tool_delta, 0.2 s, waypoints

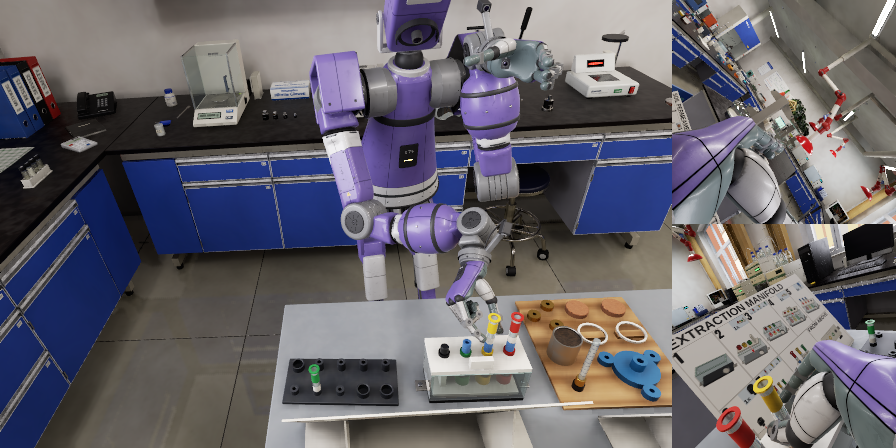R 246 661 556, 37 57 -73, -89 0 -45, 13, tips 15 27 124, 15 66 126, 7 44 66, -10 41 59. L 251 202 687, -58 -7 -81, -81 4 58, 96, tips 15 12 123, 21 -106 124, 4 -106 125, -13 -107 122. Base. Camera 1670, -4 58 82, 100 7 0

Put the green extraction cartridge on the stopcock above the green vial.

R499500496500500500501t500499500i500501500m499500506r500499505 L500500500 B500500500
